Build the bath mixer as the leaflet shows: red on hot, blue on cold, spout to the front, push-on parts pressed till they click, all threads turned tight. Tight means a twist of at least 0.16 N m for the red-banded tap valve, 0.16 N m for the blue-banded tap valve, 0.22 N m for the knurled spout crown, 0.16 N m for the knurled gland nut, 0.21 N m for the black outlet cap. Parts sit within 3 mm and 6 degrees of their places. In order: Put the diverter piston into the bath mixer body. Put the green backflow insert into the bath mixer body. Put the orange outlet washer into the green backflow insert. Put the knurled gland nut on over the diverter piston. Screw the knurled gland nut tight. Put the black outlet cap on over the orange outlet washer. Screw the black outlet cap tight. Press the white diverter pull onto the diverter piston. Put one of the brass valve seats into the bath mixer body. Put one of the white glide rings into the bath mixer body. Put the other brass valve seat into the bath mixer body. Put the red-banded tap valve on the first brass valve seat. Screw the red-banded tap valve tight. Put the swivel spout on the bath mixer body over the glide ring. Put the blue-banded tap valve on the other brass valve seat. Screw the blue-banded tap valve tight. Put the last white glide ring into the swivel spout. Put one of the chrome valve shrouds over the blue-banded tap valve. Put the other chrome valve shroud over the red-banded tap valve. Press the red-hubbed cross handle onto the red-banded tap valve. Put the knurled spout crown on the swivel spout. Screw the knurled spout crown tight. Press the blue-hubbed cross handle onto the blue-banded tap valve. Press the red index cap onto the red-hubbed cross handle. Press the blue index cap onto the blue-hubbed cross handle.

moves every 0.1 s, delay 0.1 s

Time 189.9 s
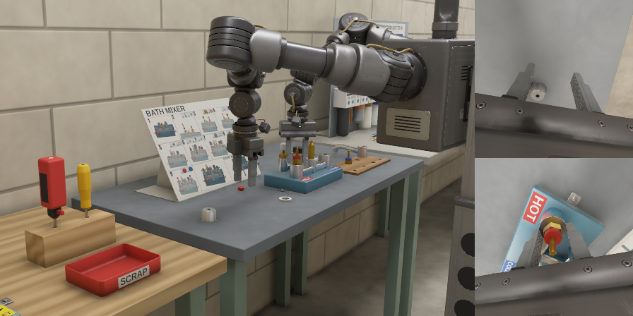C512 R550589672500600501400500494038e596487701 L507589609500600501556500417056e498495554

hold
hold
hold
R500499500500512500500
R500499500500533500500
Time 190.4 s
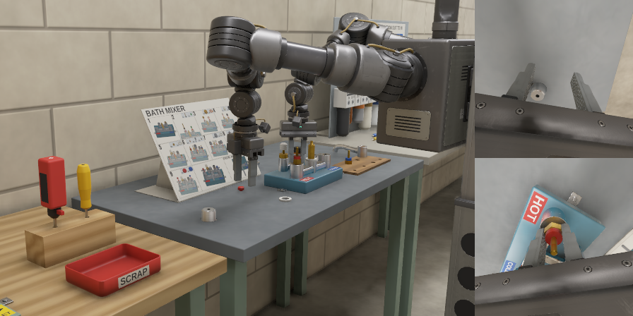C512 R550589672500600501400500496024e596488701 L507589609500600501556501417056e498495554

R500499500500548500500
R500499500500552500500
R500499500500552501500
R500499500500553501500
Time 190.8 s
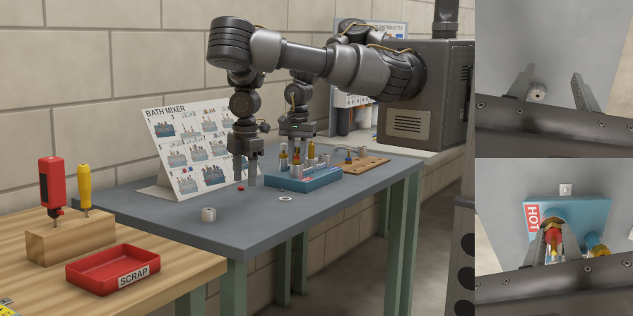C512 R550589672500600501415500553024e596492704 L507589609500600501556500417056e498495554

R500499500500553501500
R499499500500553501500e500509504
R499499500500553501500e500503501
R499499500500553501500e500500500
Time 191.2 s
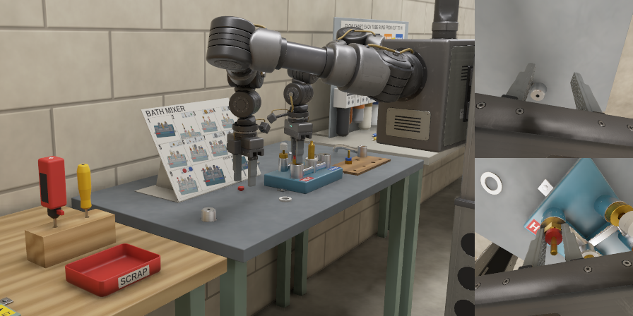C512 R550589672501600500478500598024e596498706 L507589609500600501556501417056e498494554

R499499500501553501500e500500500
R499499500501552501500e500500500
R500499500501553501500e500501500
R500499500501553501500e500497499
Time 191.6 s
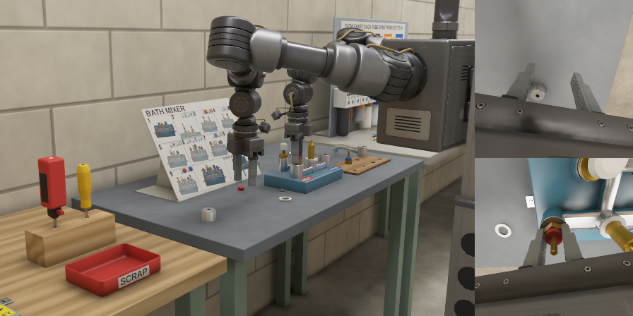C512 R550589672501600500563500578024e596498707 L507589609500600501556501417056e498495554

R500499500501553501500
R500499500501552501500e500498499
R500499500501552500500
R500499500501553500500e500499499
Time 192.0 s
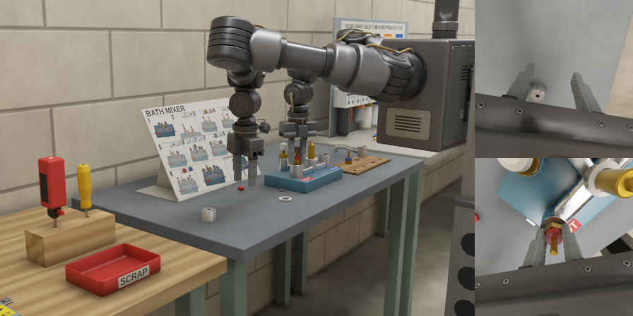C512 R550589672500600500599500510024e596498707 L507589609500600501556500417056e498495554

R500499500501553501500e500498499
R500499500501553500500e500498499
R500499500500553500500e500501500
R500499500500553501500e499499498
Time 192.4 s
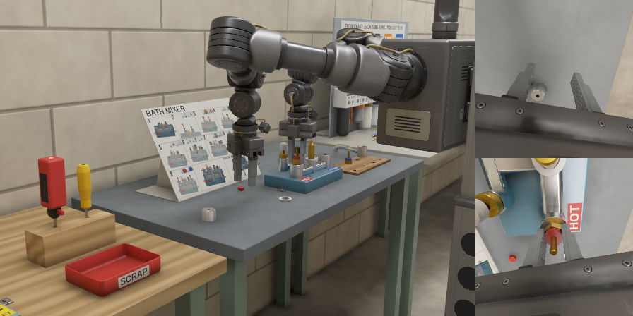C512 R550589672500600500583500444024e596498706 L507589609500600501556501417056e498495554

R500499500501553500500
R500499500501553500500e500500500
R500499500500553501500
R500499500501553501500e500506502
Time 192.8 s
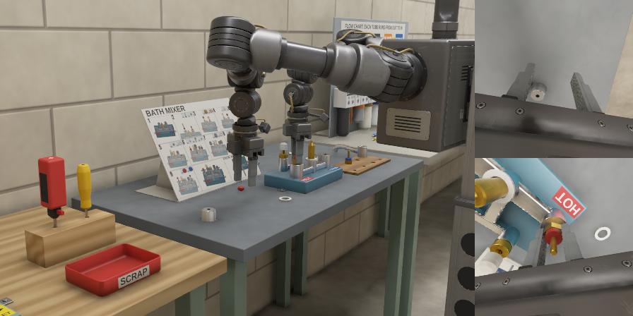C512 R550589672500600500508500400024e596499707 L507589609500600501556500417056e498495554

R500499500501541501500e500501500
R500499500500520501500
hold
hold
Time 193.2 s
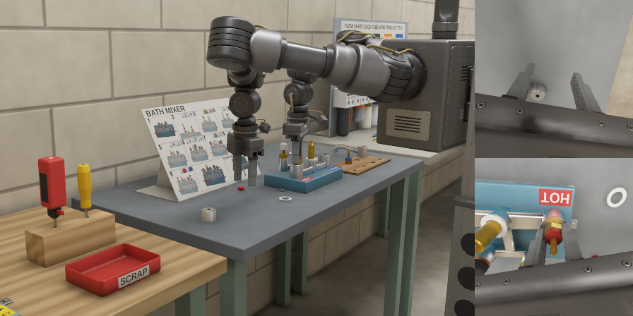C512 R550589672500600500462500408024e596500707 L507589609500600501556500417056e498495554

R500499500500500500514
hold
hold
hold
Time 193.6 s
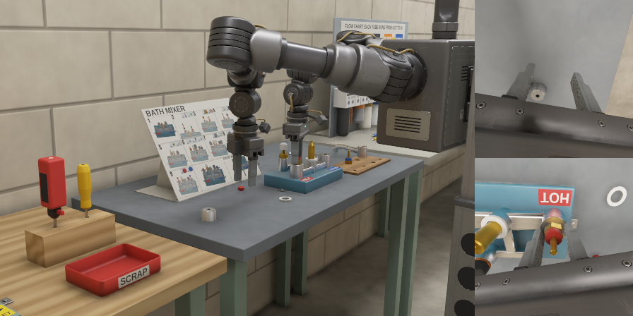C512 R550589672501600500461500408038e596500707 L507589609500600501556501417056e498495554

R500498500500496500500
R500498500500478500500
R500499500500460500500
R500499500500451500500
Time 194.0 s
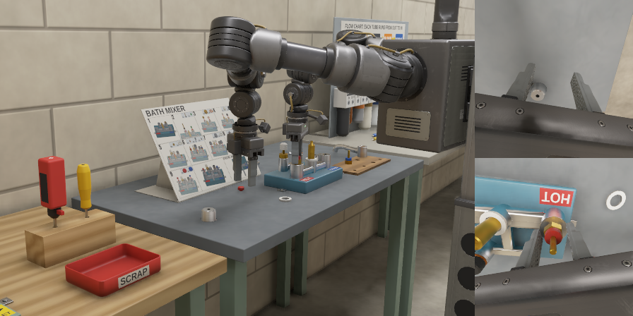C512 R550589672500600500474500403038e596499707 L507589609500600501556500417056e498495554

R500499500500450500500e500486494
R501499500500449500500
R501499501500449500500
R500498501500449500500e501485493
